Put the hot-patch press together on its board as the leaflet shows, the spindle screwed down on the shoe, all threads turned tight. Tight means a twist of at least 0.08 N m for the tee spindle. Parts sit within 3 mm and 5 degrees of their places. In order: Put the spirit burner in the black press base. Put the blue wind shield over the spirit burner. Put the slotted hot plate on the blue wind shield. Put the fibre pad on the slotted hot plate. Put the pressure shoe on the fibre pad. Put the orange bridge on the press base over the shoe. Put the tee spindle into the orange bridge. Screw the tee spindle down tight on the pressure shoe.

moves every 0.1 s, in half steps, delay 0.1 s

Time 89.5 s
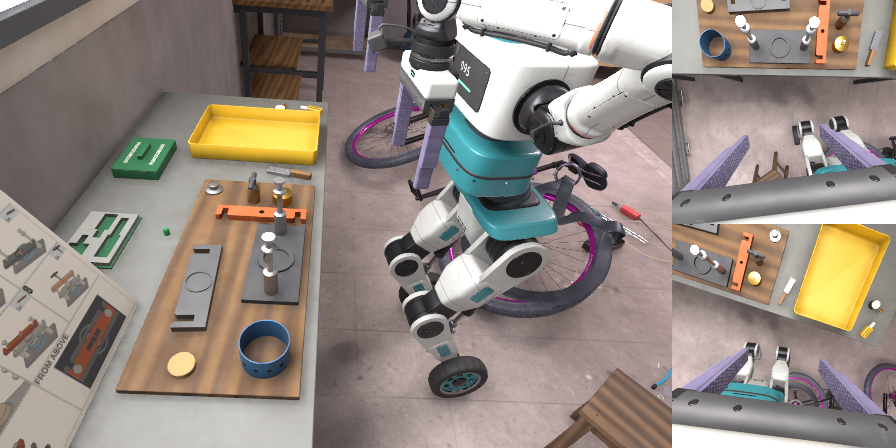C541 R523588499500600500485500599128e542534570 L540600406500600500485500599128e604535366

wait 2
L501498496500498500500
L501496488502496501500
L503494482502492504500
L505494476504488505500e526510489
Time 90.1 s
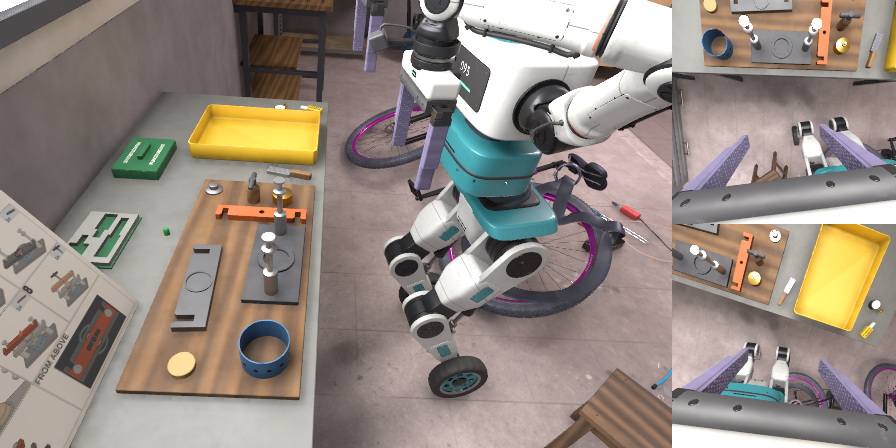C541 R523588499500600500485500599128e542534570 L540599404499600501482499598128e604535366

L506494472505486504500e530512487
L507492468506484505500e532518484
L511492463508482506500e537524481
L513494460508482506500e541530479
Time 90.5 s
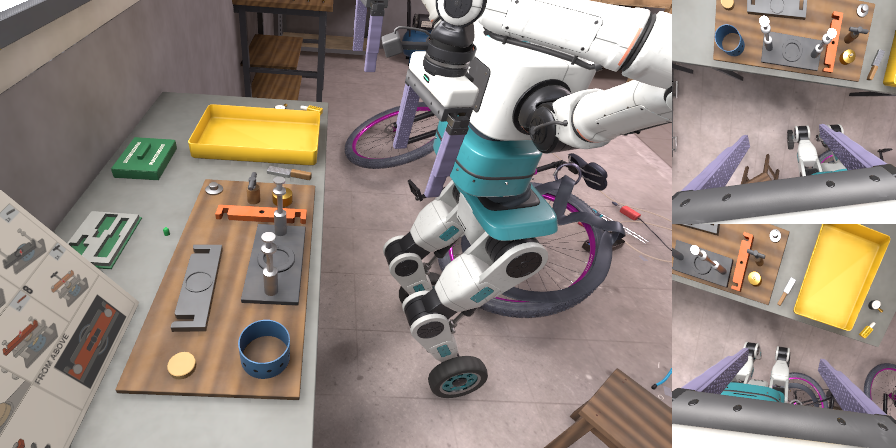C541 R523588499500600500485500599128e542534570 L541598398495600505472494596128e611539363

L513498460511480506500e541536479
L514500463514480505500e540544478
L514504465515480507500e538550476
L514510468516482505500e535558474
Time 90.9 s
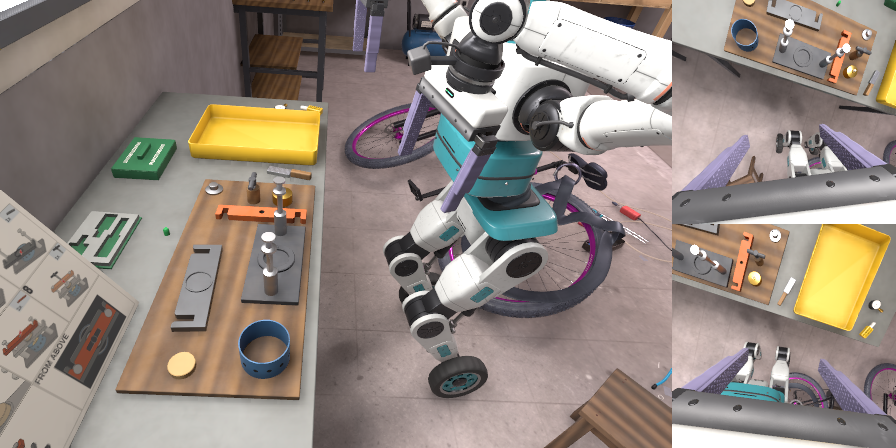C541 R523588499500600500485500599128e542534570 L544597389489598513458483589128e620547357

L512516474519482505500e527564475
L508520483520484503500e520568477
L504522491520488503500e509572479
L499524502522492501500e500574480
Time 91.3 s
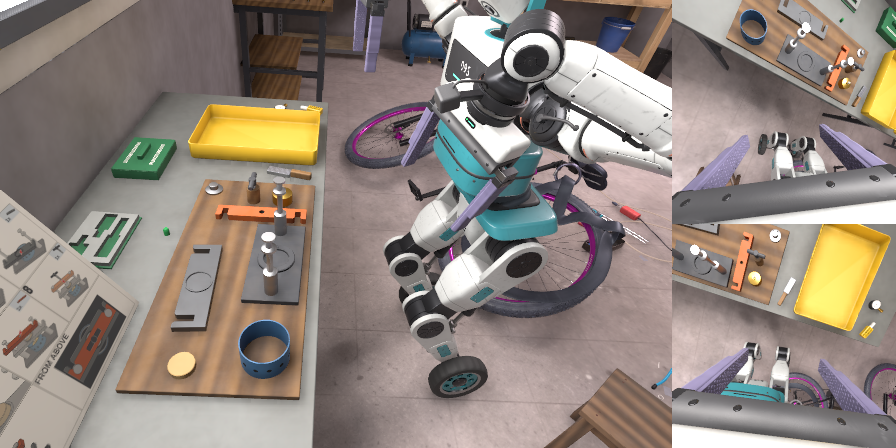C541 R523588499500600500485500599128e542534571 L546601384483595527448468580128e626562352

L493526512522496501500e486576482
L489526521520500500500e474570485
L483524532518506499500e461568488
L478522541517510498500e449566488
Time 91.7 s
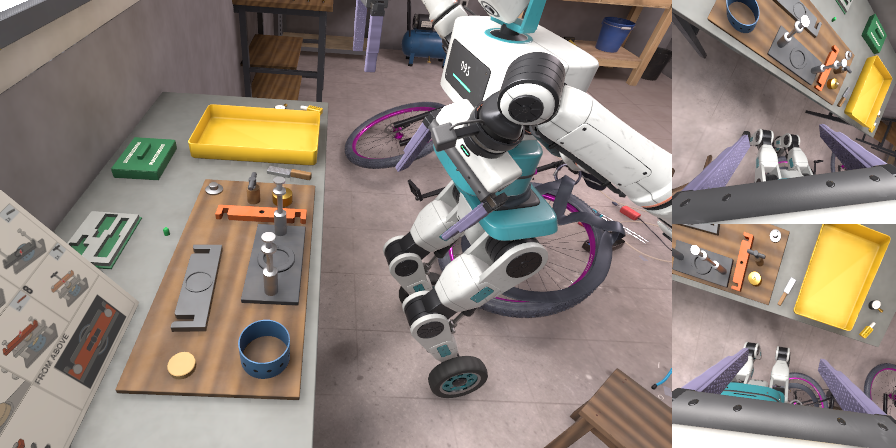C541 R523588499500600500485500599128e542534571 L544606388481589541447455572128e624578348

Re499498502 L474518551514514498500e436558494
L472514557510516497500e431542498
L470508563507518498500e425532503
L472502567502520497500e416522508
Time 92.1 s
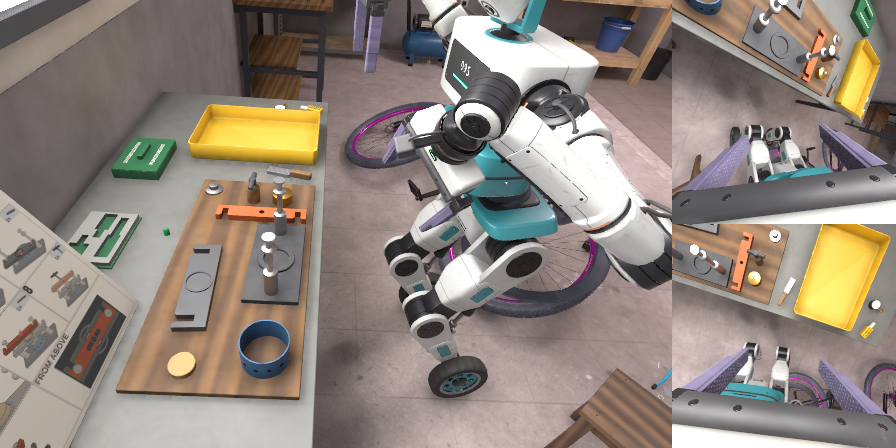C541 R523588499500600500485500599128e542534570 L539610399488585551454450573128e611590347

L475498566497522498500e415508513
L477496566493524500500e417496517
L481494564489524501500e423484519
L483492558484520501500e425476523
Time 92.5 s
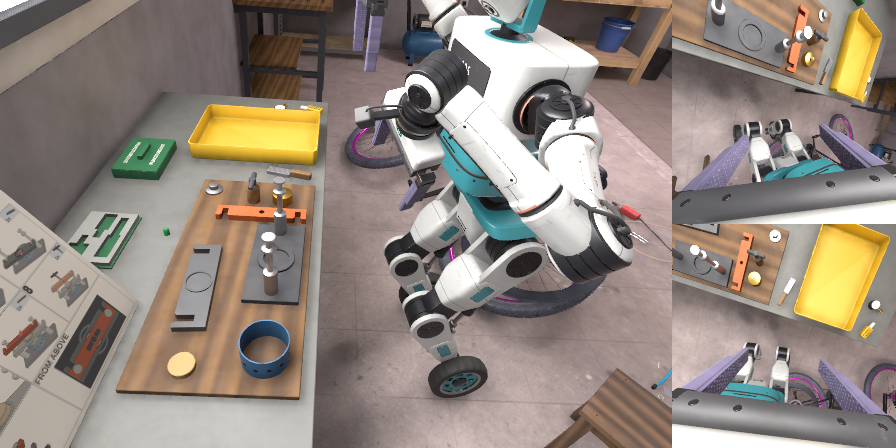C541 R523588499500600500485500599128e542534570 L533609414499587549467453582128e592593350

L487490553482520501500e431464525
Re497498500 L489492547480518503500e438456528
L491492541478516503500e444456530
L492492534478514503500e451454531
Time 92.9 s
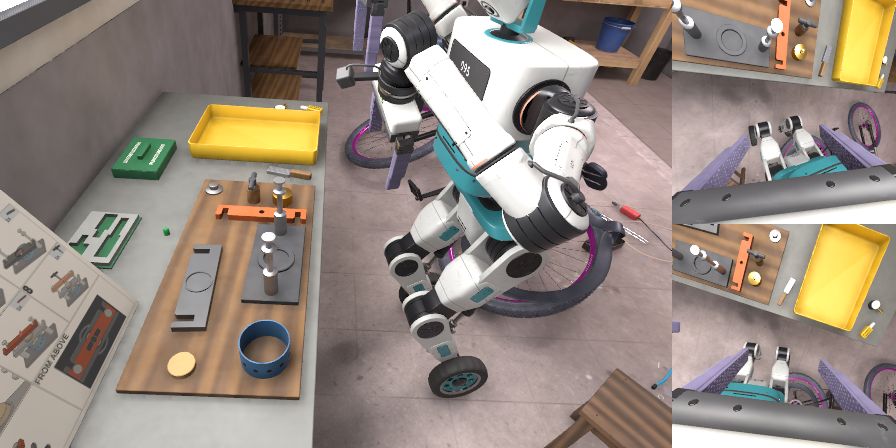C541 R523588499500600500485500599128e542534570 L531608425504593536480466592128e576585356

L494490528478512503500e459450531
L494492521476510505500e467448530
L493492515476508505500e474452528
L494492511479504504500e479456527
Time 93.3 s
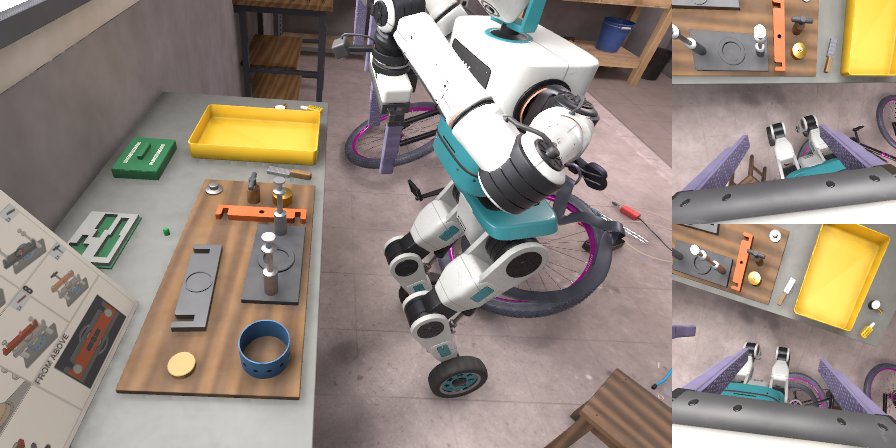C541 R523588499500600500485500599128e542534570 L529606430504598517489483598128e566574363

L495494506482502504500e486462522
L495494504485502503500e491468518
L494494501488502503500
L496496499490500503500e497480510
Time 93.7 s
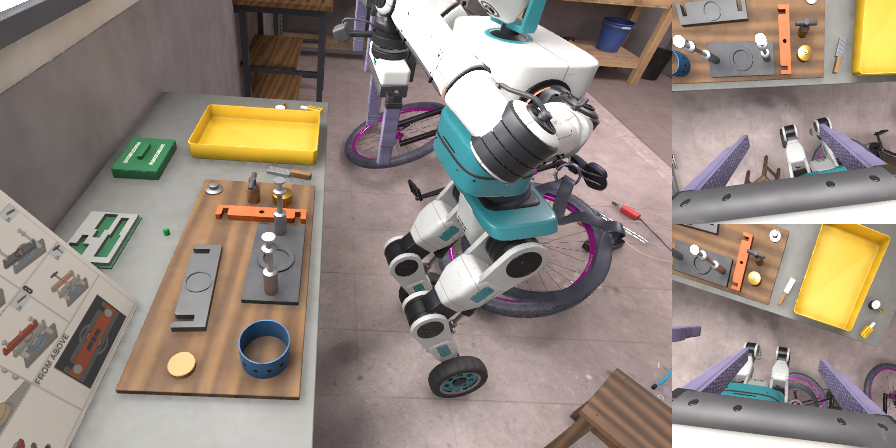C541 R523588499500600500485500599128e542535570 L528604432501600504491496600128e563566368

L498498499493500502500
L500498500
hold
hold
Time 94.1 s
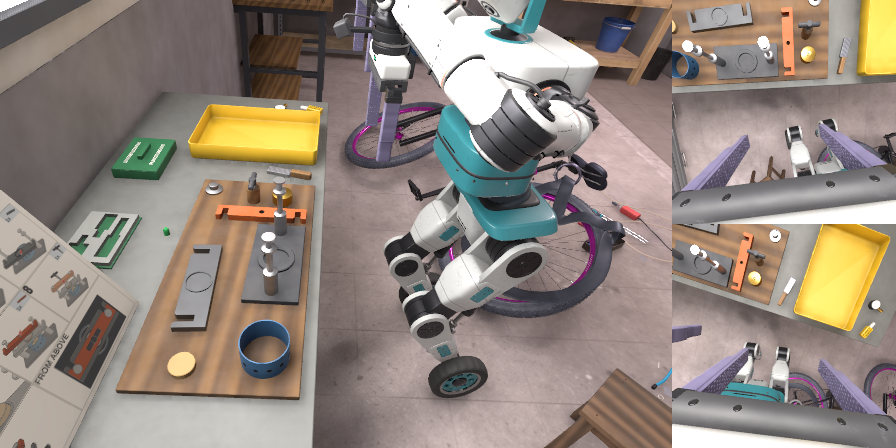C541 R523588499500600500485500599128e542535570 L528604432500600500492500600128e562563370

hold
B501500500
B510500497
B524500491
B539499486
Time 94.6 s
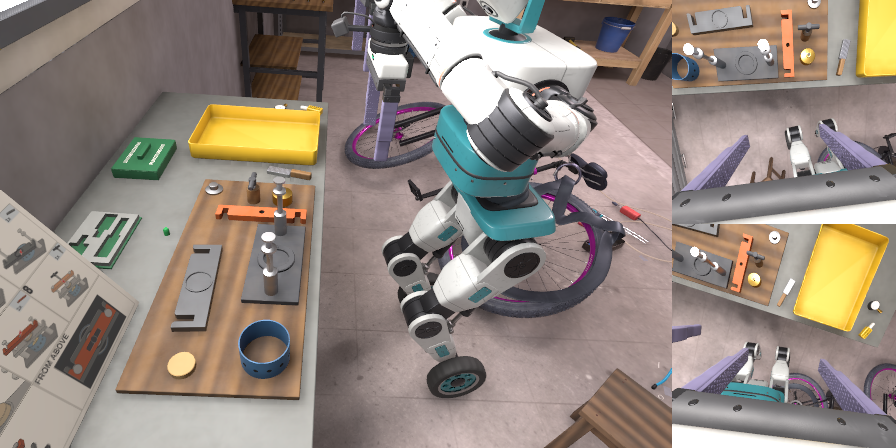C541 R521588499500600500485500599128e541535570 L525603432500600500492500600128e560563370

B550499482
B555499481
B554499481
B548499483
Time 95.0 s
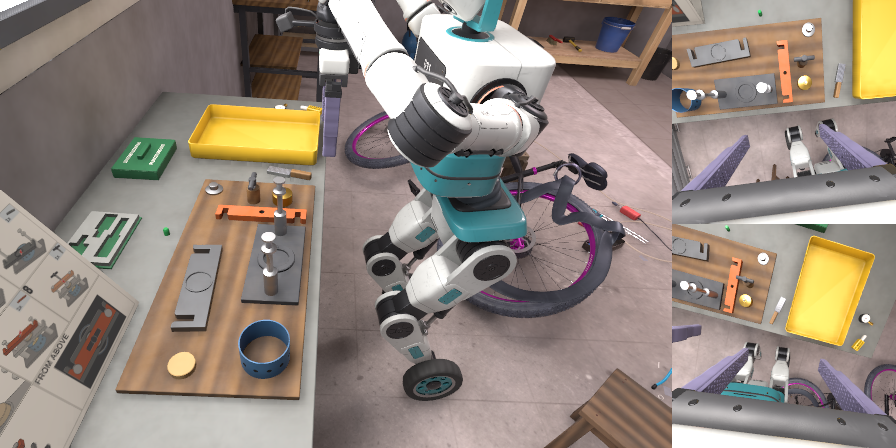C541 R500588502500600500491500600128e526535572 L500604434500600500497500600128e535563370

B538500486
B523500491
hold
hold
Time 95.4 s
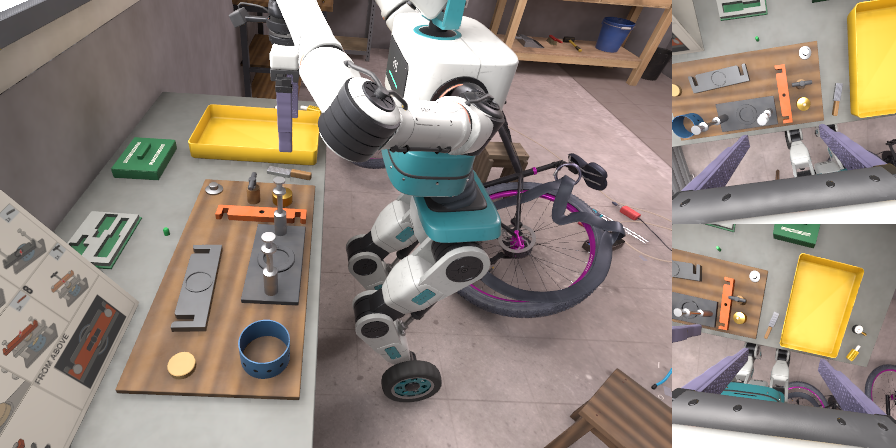C541 R486588504501600500494500600128e512535573 L484604436501600500501500600128e513563372

hold
hold
hold
hold
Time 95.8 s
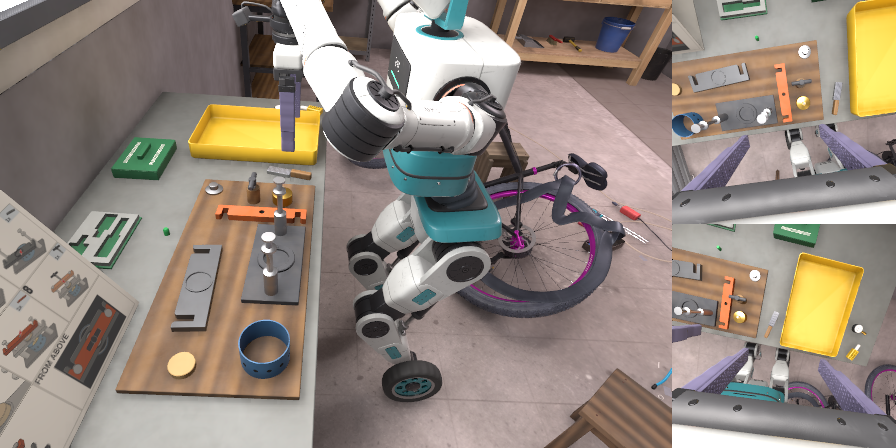C541 R487588504500600500494500600128e513535573 L485604436500600500501500600128e513563372

hold
R506500515 L499510504
R513500530 L496522509500494500500e502494501
R519500545 L493538520500470500500e501488506
R521500549 L489552527500444500460e494496508
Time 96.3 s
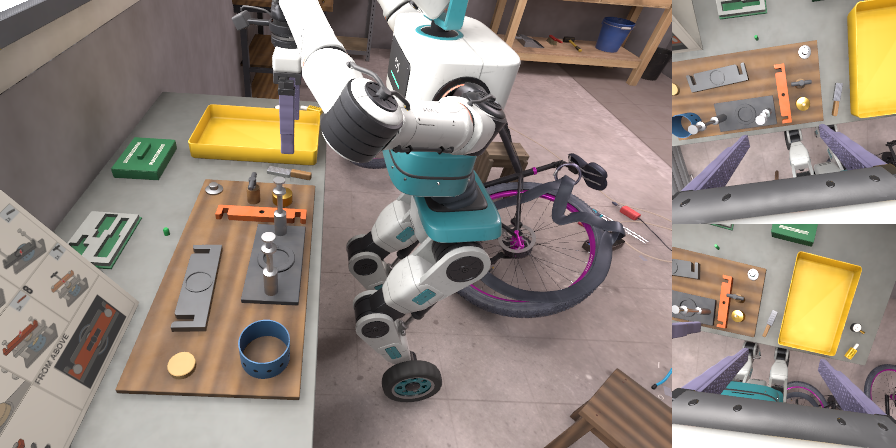C541 R488588507500600500494500600128e514535576 L485606437500600500499500600128e513562372

R514500534 L490558530500428500460e487502513
R505500514 L489556527500422500460
R500500503 L489554524500420500500
L489558527502424501500
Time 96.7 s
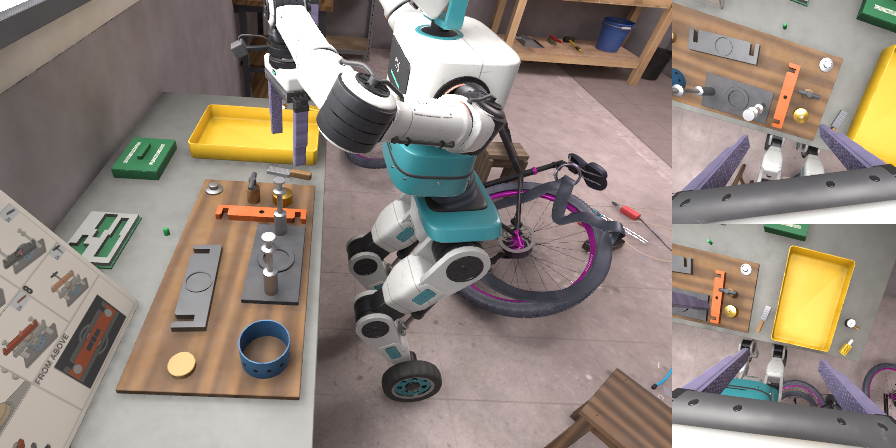C541 R491588514500600500494500600128e517537583 L482618443500600499452501587128e511562375

L487568533502436501461
L485580539502450501500
L485584539500472500500e470526533
L486580535e473526532
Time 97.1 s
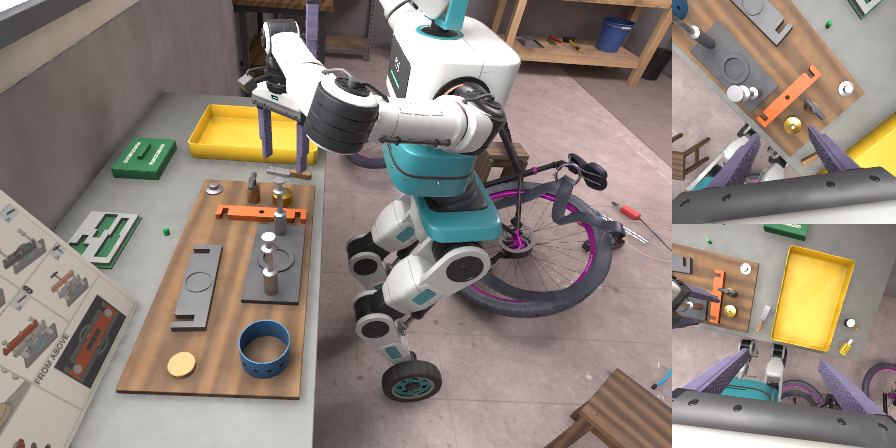C541 R491588514500600500494500600128e517537583 L480633450500600500416500554082e506566380

L491562521
L497544508502500501500
L499522502
L500508500
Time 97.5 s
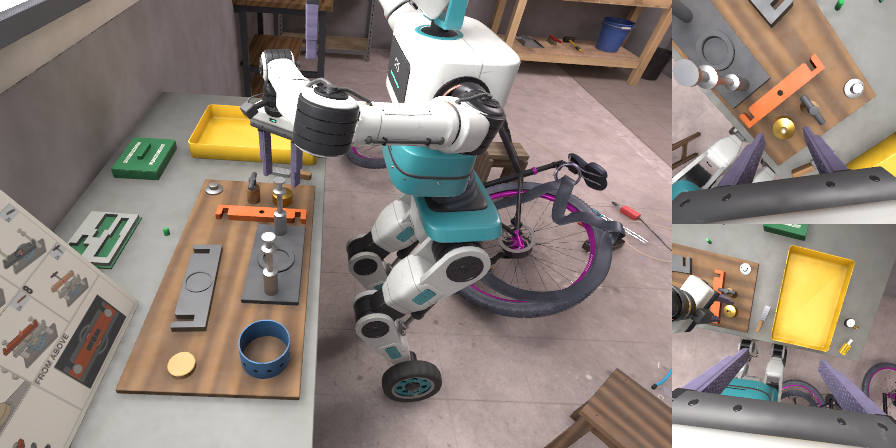C541 R491588514500600500494500600128e517537582 L478647455501600500414501551070e501572384

hold
L500500500
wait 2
L500514500
L501528498
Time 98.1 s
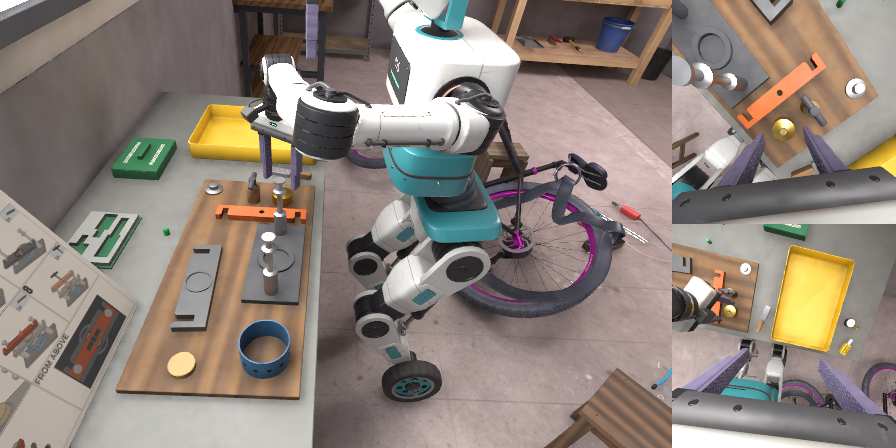C541 R491588514500600500494500600128e517537582 L478648455500600500414500551070e501572384

L501542498
L500548500
L500540500
L500526500
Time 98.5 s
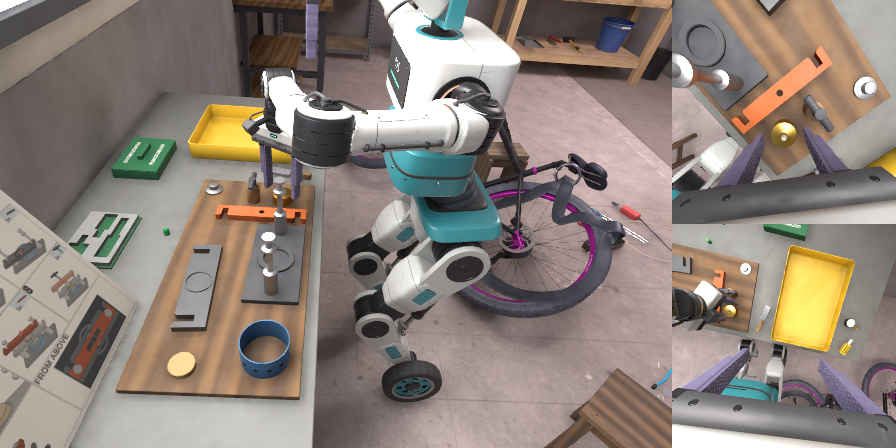C541 R491588514500600500494500600128e517537582 L478656455500600500414500551070e500576384

L500512500
hold
hold
L500500500500500500468
hold
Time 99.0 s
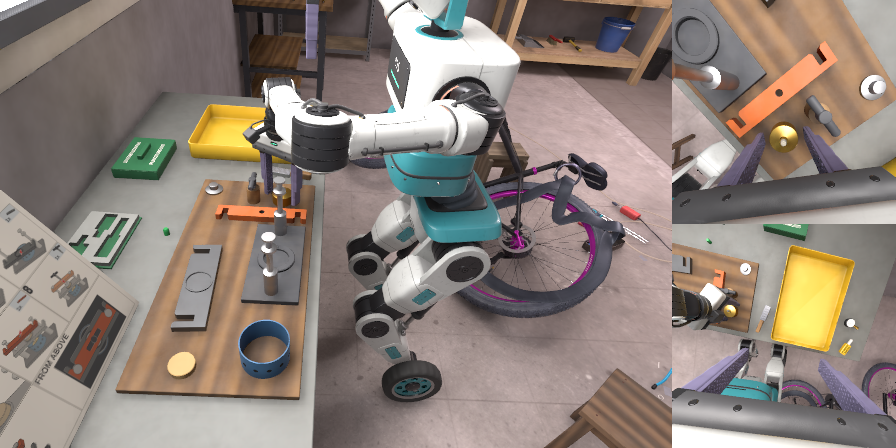C541 R491588514500600500494500600128e517537582 L478660455500600500414500551070e500578385

hold
hold
hold
hold
